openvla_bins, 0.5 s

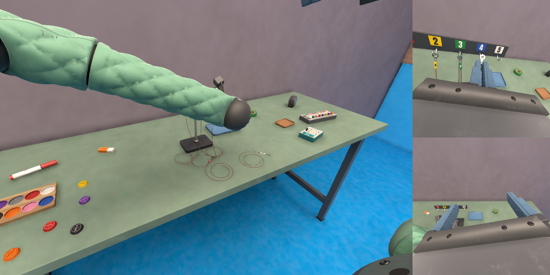R 275 -331 432, -39 -29 87, 86 -45 24, 110. L 24 -136 702, -26 -35 90, 96 -14 22, 5. Camera 1320, 0 -85 -52

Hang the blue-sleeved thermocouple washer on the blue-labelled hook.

128 128 128 128 128 128 255 126 132 137 128 128 128 0
